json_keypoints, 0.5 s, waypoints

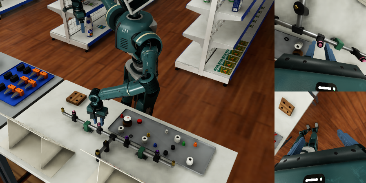R 300 -296 1226, 0 0 -100, 0 -100 0, 110. L 424 354 955, -1 0 -100, 67 -74 0, 31. Base. Camera 721 1441 2127, -34 -68 -65, -90 44 1
{"right": {"points": [300.5, -296.1, 1345.8, 299.9, -231.4, 1225.6, 299.9, -361.4, 1225.9]}, "left": {"points": [424.8, 354.2, 1074.7, 441.0, 335.0, 954.6, 406.6, 372.8, 954.8]}, "base": [0.0, 0.0, 0.000]}

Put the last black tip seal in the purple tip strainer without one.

{"left": {"points": [415.2, 360.3, 1101.9, 431.8, 341.7, 981.8, 396.5, 378.5, 982.1]}, "base": [-0.1, 0.0, 0.000]}
